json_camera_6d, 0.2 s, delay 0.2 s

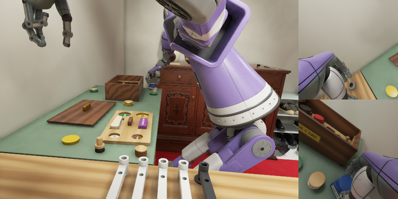R 27 -115 1412, -4 96 27, -99 -7 9, 36, tips 15 20 124, 24 71 125, 6 71 125, -10 42 56. L -233 -140 470, -3 96 27, 99 6 -9, 45, tips 15 -9 125, 21 -71 127, 4 -67 126, -10 -40 66. Base. Camera 1072, 4 -96 -27
{"right": {"position": [0.027, -0.115, 1.412], "rotation": [-0.109, 0.267, -0.958, -0.993, -0.071, 0.093], "gripper": 0.036, "thumb": [0.015, 0.020, 0.124], "index": [0.024, 0.071, 0.125], "middle": [0.006, 0.071, 0.125], "ring": [-0.010, 0.042, 0.056]}, "left": {"position": [-0.233, -0.140, 0.470], "rotation": [0.100, -0.264, 0.959, 0.994, 0.059, -0.088], "gripper": 0.045, "thumb": [0.015, -0.009, 0.125], "index": [0.021, -0.071, 0.127], "middle": [0.004, -0.067, 0.126], "ring": [-0.010, -0.040, 0.066]}, "base": [0.000, 0.000, 0.000]}

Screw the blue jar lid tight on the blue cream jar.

{"right": {"position": [0.028, -0.112, 1.414], "rotation": [-0.716, 0.163, -0.678, -0.697, -0.218, 0.683], "gripper": 0.021, "thumb": [0.016, 0.037, 0.121], "index": [0.023, 0.063, 0.124], "middle": [0.006, 0.063, 0.123], "ring": [-0.010, 0.042, 0.057]}, "left": {"position": [-0.234, -0.140, 0.471], "rotation": [0.100, -0.263, 0.959, 0.994, 0.058, -0.088], "gripper": 0.045, "thumb": [0.015, -0.009, 0.124], "index": [0.021, -0.071, 0.127], "middle": [0.004, -0.067, 0.126], "ring": [-0.010, -0.040, 0.066]}, "base": [0.000, 0.000, 0.000]}
